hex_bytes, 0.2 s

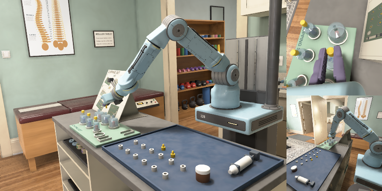R -203 253 1181, -65 59 49, 60 1 80, 14. Base. Camera 373, -1 18 98, 100 6 0

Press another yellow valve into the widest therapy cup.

9078619A48239AF7ECFF1800800800
